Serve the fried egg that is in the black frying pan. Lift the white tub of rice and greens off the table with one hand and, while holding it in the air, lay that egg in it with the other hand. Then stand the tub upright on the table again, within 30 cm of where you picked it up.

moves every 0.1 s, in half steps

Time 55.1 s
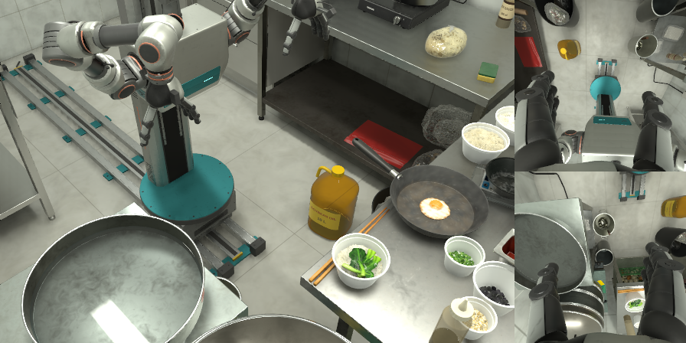C544 R444707503500600500572500569126t500425645i523574647m500574647r477574647e374674546 L534695588500600500428500431126t500576645i523426647m500426647r477426647e524669664

hold
B502500496
B507500487
B513500475
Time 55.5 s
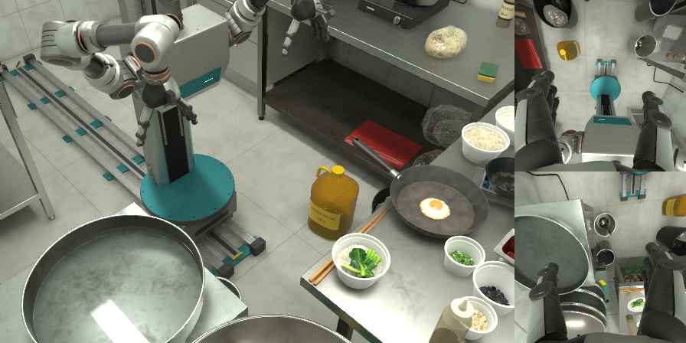C544 R442706502500600500573500568126t500425645i523574647m500574647r477574647e373674546 L533694585500600500427500432126t500576645i523426647m500426647r477426647e524669662

B519501462
B525501450
B529502441
B532504434
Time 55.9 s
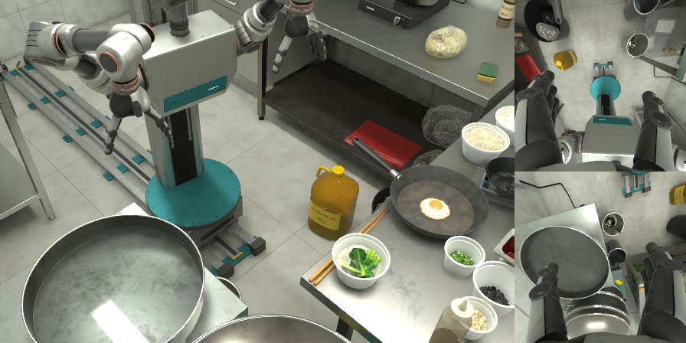C544 R422707491500600500584500555126t500425645i523574647m500574647r477574647e363674546 L527695558500600500416500445126t500576645i523426647m500426647r477426647e530669639

B534506429
B535508426
B534509425
B532511427
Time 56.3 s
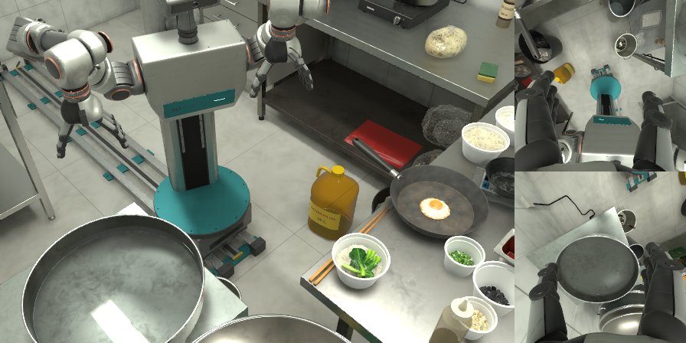C544 R396707485500600500594500534126t500425645i523574647m500574647r477574647e351674552 L513695527500600500406500466126t500576645i523426647m500426647r477426647e534669605

B529512431
B525512437
B520511446
B516510456
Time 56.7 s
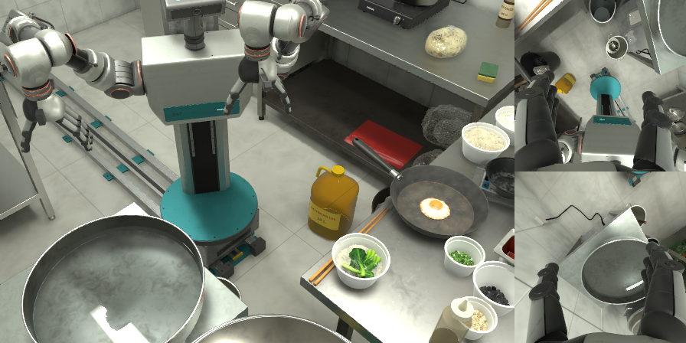C544 R375707487500600500599500517126t500425645i523574647m500574647r477574647e343674562 L498695507500600500401500483126t500576645i523426647m500426647r477426647e533669578

B511508467
B507505479
B503501491
hold
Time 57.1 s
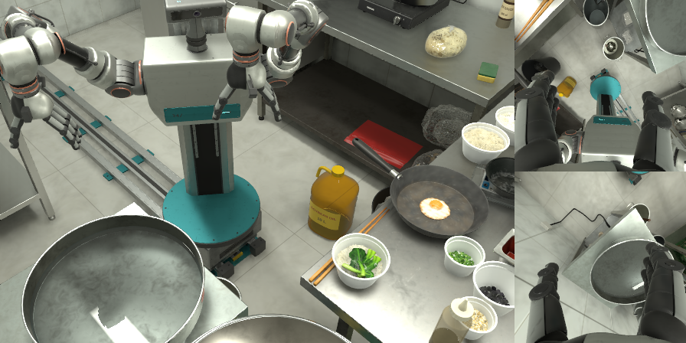C544 R369707489500600500599500511126t500425645i523574647m500574647r477574647e340674566 L493695502500600500401500489126t500576645i523426647m500426647r477426647e531669569

hold
hold
hold
hold
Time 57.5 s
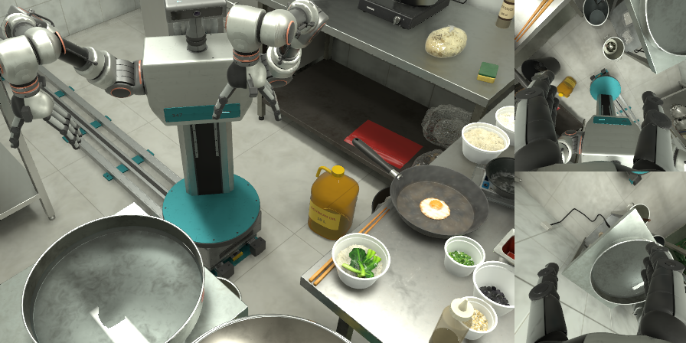C544 R370707490500600500599500511126t500425645i523574647m500574647r477574647e341674566 L493695503500600500401500489126t500576645i523426647m500426647r477426647e531669570

hold
hold
hold
R502508489497512503500t500502500i500498500m500498500r500498500e499506494 L518512498498502502500t500497500i500503500m500503500r500503500
R505516476491526506500t500508500i500492500m500492500r500492500e497512486 L540524497497502503500t500495500i500505500m500505500r500505500e556512502
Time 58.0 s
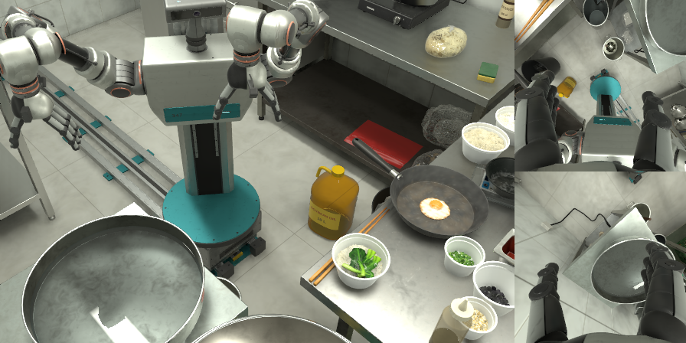C544 R370707489500600499599500510126t500425645i523574647m500574647r477574647e340674566 L493695502500600500401500489126t500576645i523426647m500426647r477426647e533669570

R513522466488538509500t500512500i500488500m500488500r500488500e497516478 L561534497497502505500t500495500i500505500m500505500r500505500e575516506
R518524461485548507500t500511500i500489500m500489500r500489500e498518474 L572540494495504505500t500496500i500504500m500504500r500504500e577514516
R522526458482550504500t500509499i500490499m500490499r500490499e503516475 L575542496495504505500t500494502i500503501m500503501r500503501e574516521
R523526456480550500500t500507499i500489499m500489499r500489499e510508481 L573542498495504505500t500499500i500501500m500501500r500501500
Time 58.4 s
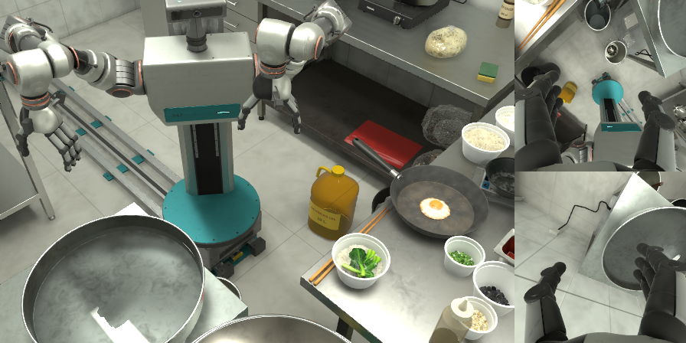C544 R373712480492599490596505474104t500438646i523559647m500559647r477559647e341678560 L509704501496600496400496492119t500569645i523433647m500433647r477433647e550673573

R527526457479548498500t500506500i500489500m500489500r500489500e510510479 L575542498497504503500t500496501i500502500m500502500r500502500e576534512
R534526458480548494500t500506500i500488500m500488500r500488500e507512478 L577542497497504503500t500489502i500506501m500506501r500506501
R537526455479548490500t500507500i500487500m500487500r500487500e507518474 L577542495497502503500t500499500i500500499m500500499r500500499
R540524457479548486500t500509500i500488500m500488500r500488500e509516476 L575540498497502503500t500503498i500498499m500498499r500498499
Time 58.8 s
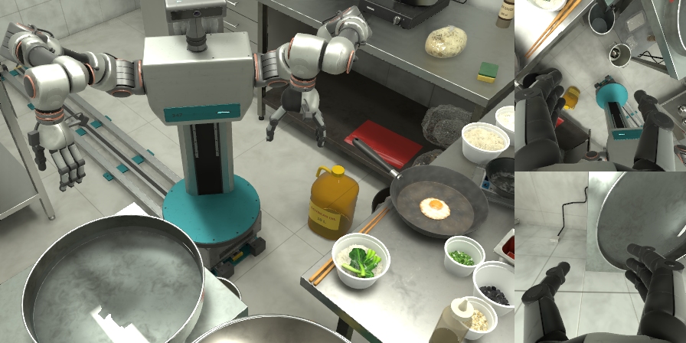C544 R380718470490597479580495440084t500444645i523545647m500545647r477545647e343680555 L526713501493600493400493495108t500563647i523437647m500437647r477436647e565680576

R542522460480546484500t500509500i500488500m500488500r500488500 L574538500496502501500t500506498
R545520462482546482500t500510499i500488500m500488500r500488500 L576540500496502501500
R549522461481546478500t500510500i500488500m500488500r500488500 L576540500i500499500m500499500r500499500e554544513
R551522462482544475500t500510500i500488500m500488500r500488500 L576538500498502500500
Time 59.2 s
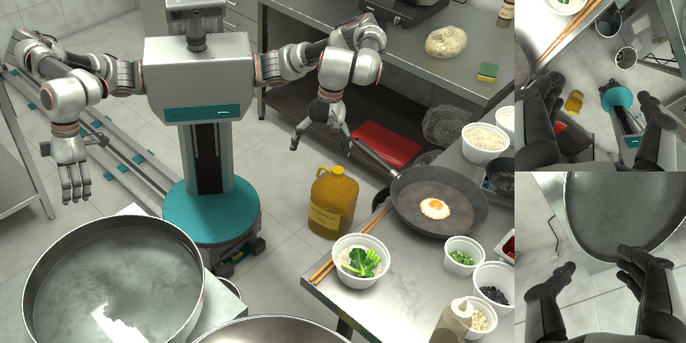C544 R390723461493595468552476418059t500454645i523531647m500531647r477531647e348681551 L542722501492599491400491496117t500568645i523433646m500433646r477433646e577688580

R550520465486544472500t500511500i500489500m500489500r500489500 L576540500
R550520468488544472500t500512500i500495500m500495500r500495500 L576538500498500498500
R551518470487542470500t500512500i500496500m500496500r500496500e512516479 L576538500496500499500
R553518470489542468500t500512500e512518479 L576538502
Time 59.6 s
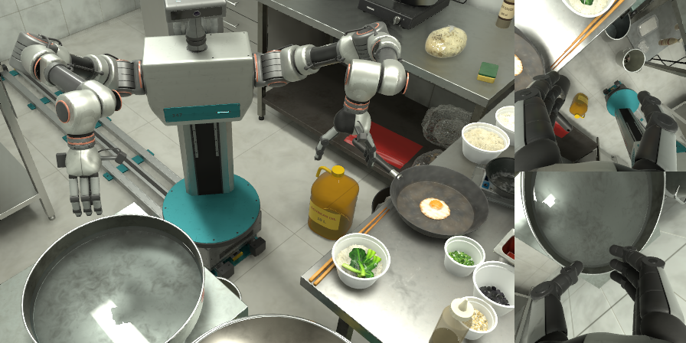C544 R400727454500592461520462410040t500465645i523522647m500522647r477522647e352683547 L557730501492599489400491497118t500568645i523433646m500433646r477433646e585695584

R553518470491542467500t500512500i500498500m500498500r500498500 L577538504e534540513
R553516472493542467500t500506498i500496499m500496499r500496499 L576536502500500498500
R554514476495540466500t500502500i500499500m500499500r500499500 L579540503499500496500
R550514477496540464500t500503499i500499500m500499500r500499500 L577538504
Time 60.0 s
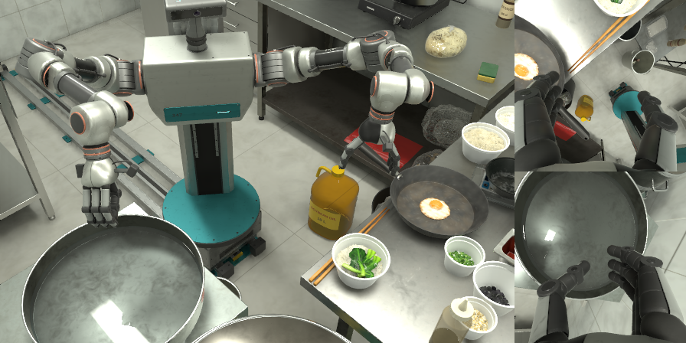C544 R414731447509588454476457413026t500476644i523519646m500519646r477519646e357685543 L576739501493599488400492498118t500568645i523433646m500433646r477433646e592703588

R550514477498540464500t500511497i500496499m500496499r500496499 L575536504
R551514479500540463500t500501500i500501500m500501500r500501500 L575536506499500496500
R549512479500538463500t500502500i500499500m500499500r500499500e525502491 L577538506
R549512481502538465500t500497502i500503501m500503501r500503501 L577538506501500496500
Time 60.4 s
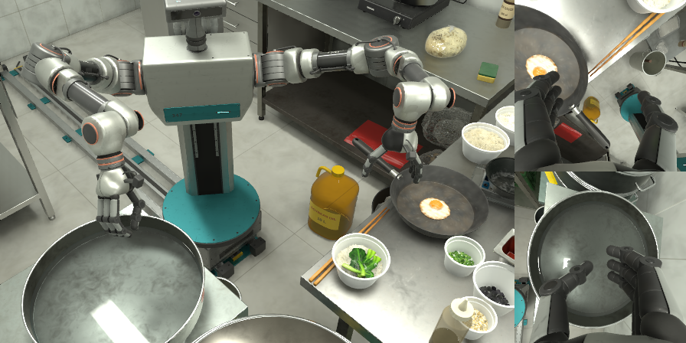C544 R425734442519584450441469426021t500480644i523518646m500518646r477518646e362686540 L593747502494599488400494498118t500568645i523433646m500433646r477433646e596709590

R547510481504538464500 L575536506
R545512480504538462500t500499501 L575536508501500496500
R543512480506538462500 L577536508501500494500
R542510485506538464500e515516482 L574536508501500496500
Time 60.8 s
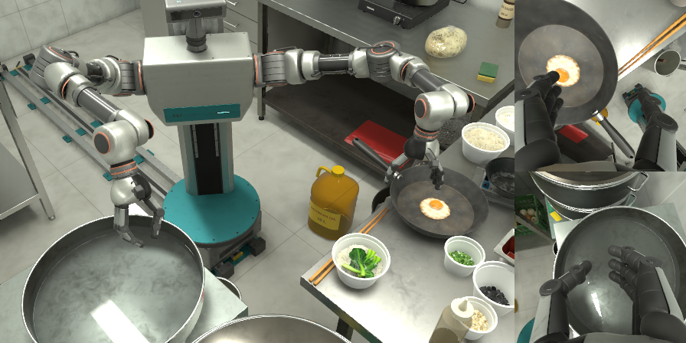C544 R435736438526580447416492446024t500478645i523520647m500520647r477520647e368687537 L610756504497599489400496498118t500568645i523433646m500433646r477433646e598714590

R542510485508538463500 L565532508503500495500
R539512483510538463500 L557526508
R537510484510538463500 L542520505501500496500
R535508484509536465500 L529514504
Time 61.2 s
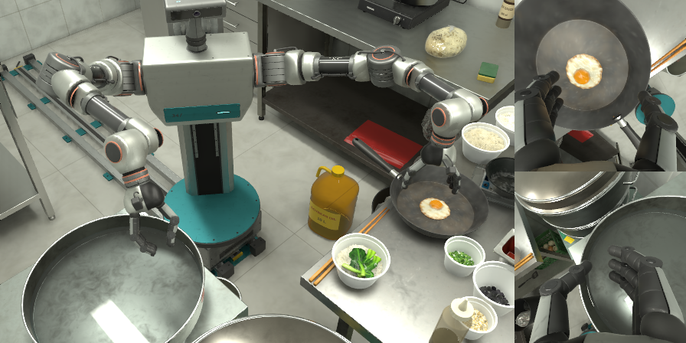C544 R444738434532576444406520474024t500478645i523520647m500520647r477520647e372690534 L623762506499600491400499498118t500568645i523433646m500433646r477433646e598717589

R531510485510532469500 L515506503
R526508488508528472500 L504502501
R519504492505522478500
R513502495505514487500
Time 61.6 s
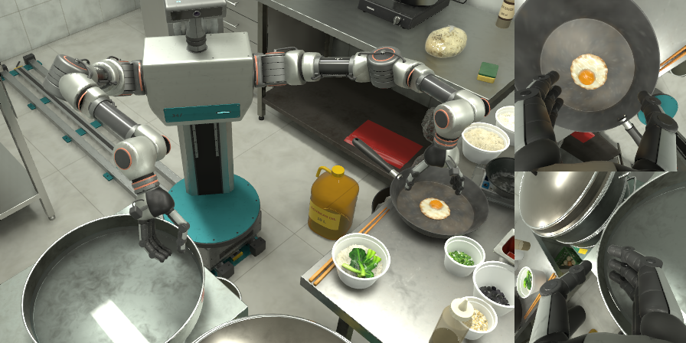C544 R450740432535573441409541496024t500478645i523520647m500520647r477520647e376691533 L625763506500600491400499498118t500568645i523433646m500433646r477433646e598718589

R505502497503506493500
hold
hold
hold
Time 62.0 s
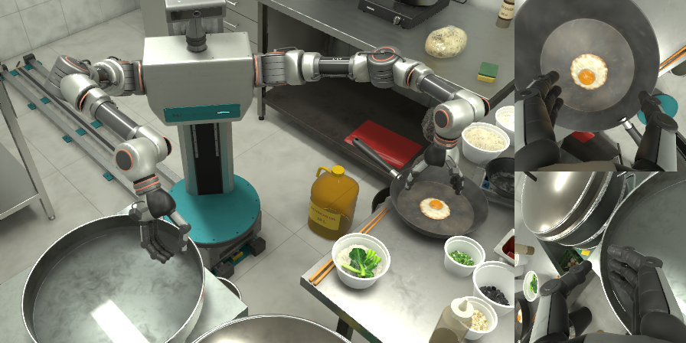C544 R451740431536573441410543498024t500478645i523520647m500520647r477520647e377691533 L625762506500600491400499498118t500568645i523433646m500433646r477433646e598718589

hold
hold
L505516497504500509500
L513534493510500516500
L520550489513502520500
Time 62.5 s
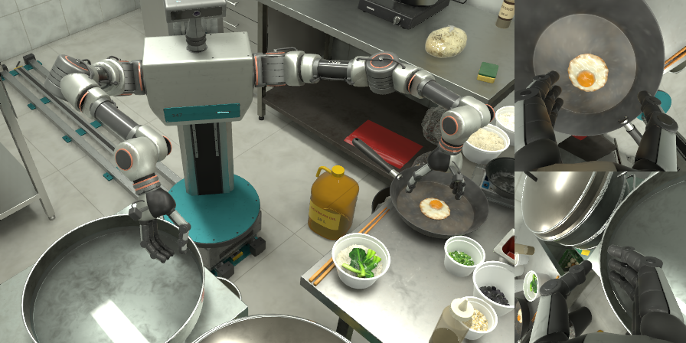C544 R451740431536573441410543498024t500478645i523520647m500520647r477520647e377691533 L626767505491600495400491498118t500568645i523433646m500433646r477433646e597720584

L520556489513502522500
L514548491507500515500
R500500500 L508536492
L506518499
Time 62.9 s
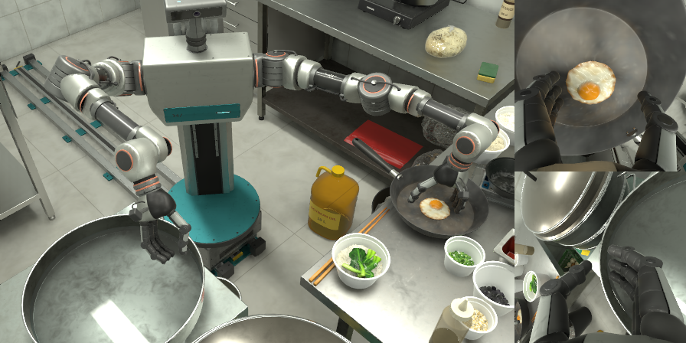C544 R451740431536573441410543498024t500478645i523520647m500520647r477520647e377691533 L629777504482598500402482498118t500568645i523433646m500433646r477433646e590729570

L500506500
hold
hold
hold
hold
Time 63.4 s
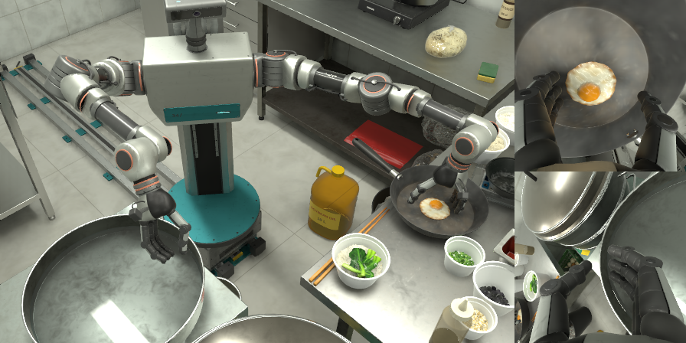C544 R451740431536573441410543498024t500478645i523520647m500520647r477520647e377691533 L629777504483598500402483498118t500568645i523433646m500433646r477433646e591730571

L502498502
hold
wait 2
L500502500
L500506500
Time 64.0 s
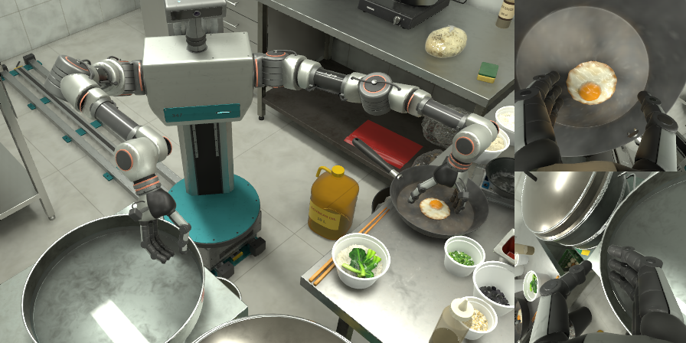C544 R451740431536573441410543498024t500478645i523520647m500520647r477520647e377691533 L629777504483598500402483498118t500568645i523433646m500433646r477433646e591730571

L500510500
L500512500500502500500
L500512500
L500500500500500500500
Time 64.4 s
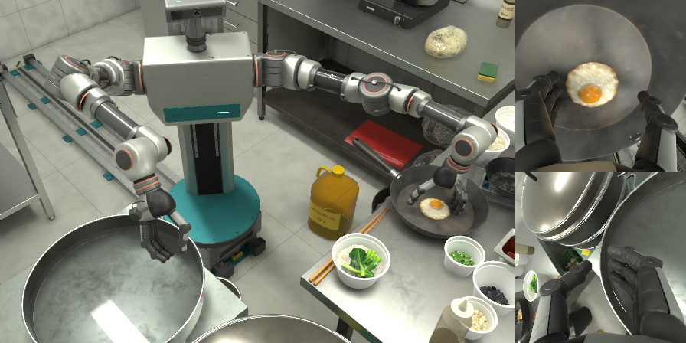C544 R451740431536572441410543498024t500478645i523520647m500520647r477520647e377691532 L629779504483599500401483499118t500568645i523433646m500433646r477433646e591730571

hold
hold
hold
hold
hold
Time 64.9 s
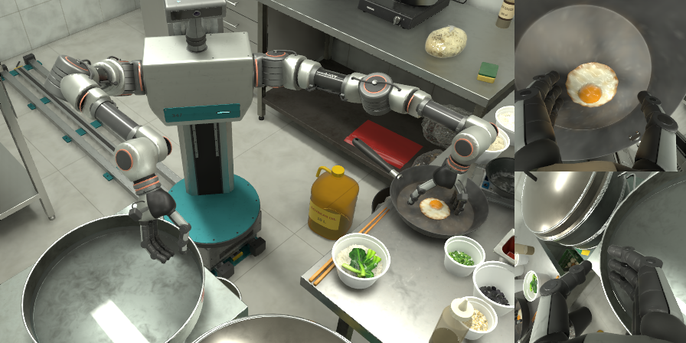C544 R451740431536573441410543498024t500478645i523520647m500520647r477520647e377691533 L629779504483599500402483498118t500568645i523433646m500433646r477433646e591730571

L484496500501498504500
L467492499500496508500
L463492498498494511500
L463494498499494513500
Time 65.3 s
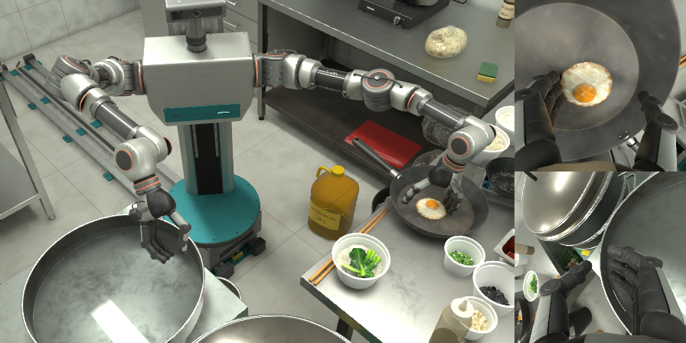C544 R451740431536573441410543498024t500478645i523520647m500520647r477520647e377691532 L623777503478598499403478496118t500568645i523433646m500433646r477433646e593729575

L465494498499492513500
L469494497499490513500
L473494498499488513500
L475494497499488513500
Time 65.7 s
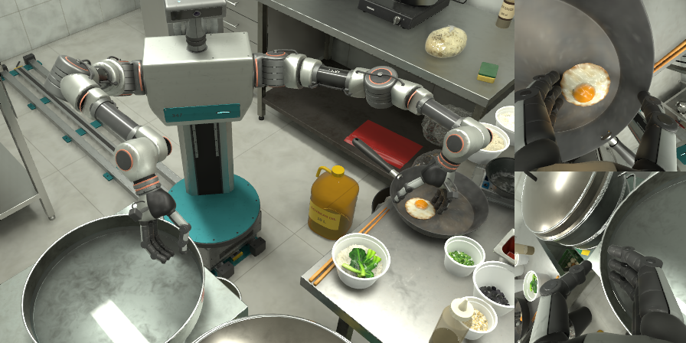C544 R451740431536573441410543498024t500478645i523520647m500520647r477520647e377691532 L616776503470595496405469489118t500568645i523433646m500433646r477433646e595729578

L471498496
L464502496500498500500t500499500i500501500m500501500r500501500
L462502494
L464500496502500498500t500497500i500503500m500503500r500503500
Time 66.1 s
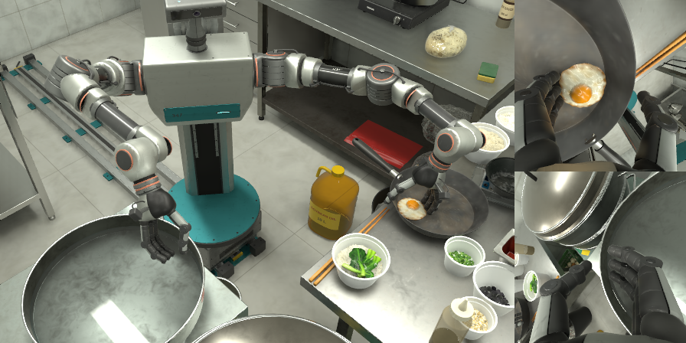C544 R451740431536573441410543498024t500478645i523520647m500520647r477520647e377691532 L610776502468595495406468486118t500568645i523433646m500433646r477433646e597728582

L474502495t500497501i500502501m500503501r500502501
L483504498500500500500t500494501i500503501m500505501r500504501
L489504498500500500500t500497499i500505500m500506500r500505500
R500500500 L491502498t500498499m500505500
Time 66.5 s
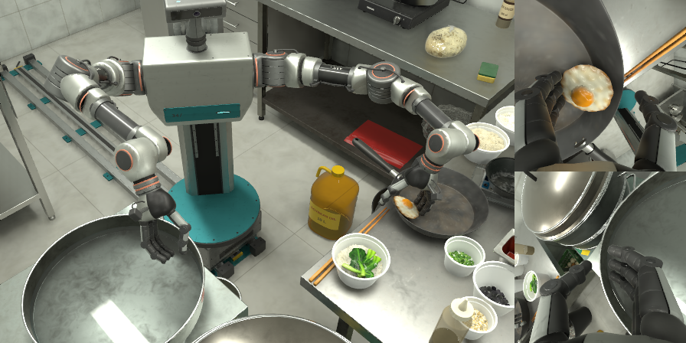C544 R451740431536573441410543498024t500478645i523520647m500520647r477520647e377691532 L605776501470595496406469485109t500563646i523437647m500436647r477437647e598728583

L489502498500500498500t500499499m500505500r500504499
L489502498t500498500i500504500m500506500r500505500
L489502498i500505500m500506500r500505500
L489502498500500500500t500495500m500506500r500506500
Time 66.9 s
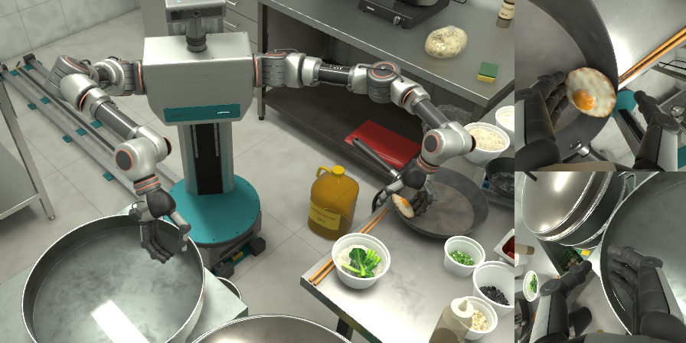C544 R451740431536573441410543498024t500478645i523520647m500520647r477520647e377691532 L602777501471595495406470486102t500562645i523442647m500442646r477443646e598728583

L489502498502500498500t500496500i500505500m500505500r500505500
L489502498t500494500i500505500m500506500r500506500
L489502498t500497500i500505500
L491502498500500498500t500495500i500505500m500506500r500506500
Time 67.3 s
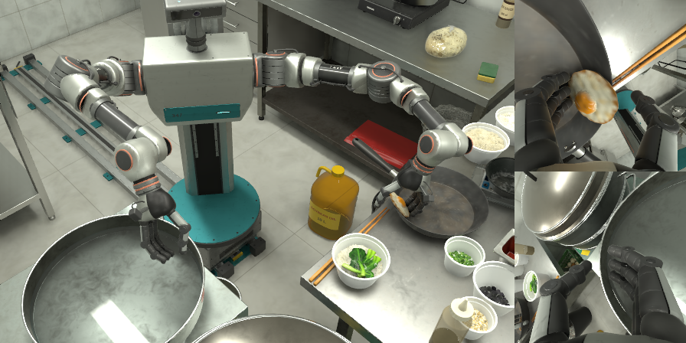C544 R451740431536573441410543498024t500478645i523520647m500520647r477520647e377691532 L600777500472596496405471485091t500557645i523448647m500448646r477449646e598727583

L491502498i500505500
L489502498500500498500t500494500i500505500m500506500r500506500
L490502500502500498500t500495500i500505500
L490502500502500498500t500494500i500505500m500506500r500506500
